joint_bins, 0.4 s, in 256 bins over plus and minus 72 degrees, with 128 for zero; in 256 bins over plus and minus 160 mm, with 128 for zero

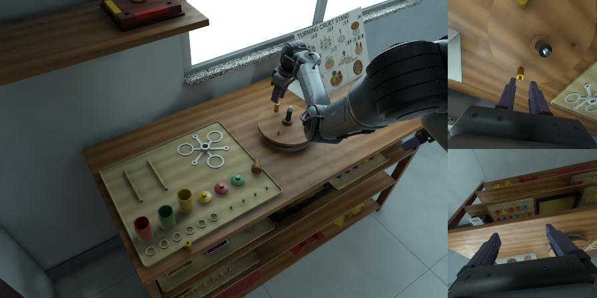R joints -35 19 -16 135 -12 -71 17, 287 -158 144, 40 14 -91, -34 94 0, 94. L joints 31 -1 -15 64 25 -87 24, 624 202 128, 15 10 -98, -59 81 0, 29. Torso joints 567. Base. Camera -324 625 923, 67 -15 -73, -22 -98 0

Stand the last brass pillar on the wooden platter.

128 128 128 128 128 128 128 255 109 141 130 162 139 111 131 78 128 128 128 128
